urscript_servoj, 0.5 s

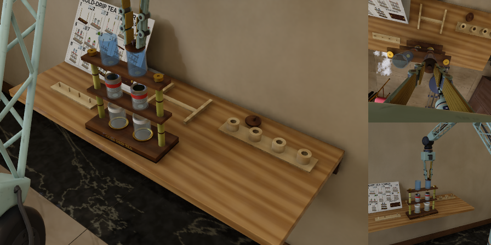R joints -11 34 93 3 58 21, 783 164 398, -10 2 -99, -21 -98 0, 32. Torso joints 162. Base. Camera -164 -387 957, 72 30 -63, 39 -92 0
servoj([-0.1959, 0.5958, 1.6250, 0.0492, 1.0186, 0.3746])
rq_move(209)
set_torso([0.162])
set_base([0.000, 0.000, 0.0000])

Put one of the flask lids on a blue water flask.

servoj([-0.1882, 0.5741, 1.5942, 0.0479, 1.0655, 0.3697])
set_base([0.000, 0.000, -0.0001])
